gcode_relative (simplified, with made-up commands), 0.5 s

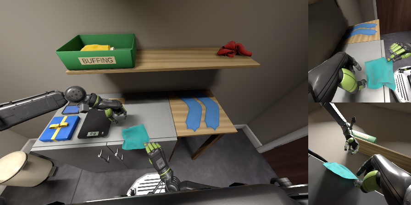R 301 25 808, 83 47 -32, 28 15 95, 3, tips 15 33 124, 16 58 125, 6 43 74, -10 40 66, -22 39 59. L 404 146 923, -25 -17 -95, -47 88 -3, 16, tips 14 -25 124, 15 -69 125, 6 -43 74, -10 -40 66, -22 -39 59. Base. Camera 99 -5 1379, 67 -5 -74, -8 -100 0

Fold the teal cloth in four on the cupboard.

T1 G91 G1 X-1.3 Y-0.3 Z-2.4 A0.0 B0.0 C0.0 S0.0
T1 M100 (thumb) 0.0 9.2 -0.1
T1 M100 (index) 1.0 -6.8 0.9
T2 G91 G1 X0.0 Y0.0 Z0.0 A0.0 B0.0 C0.0 S16.5
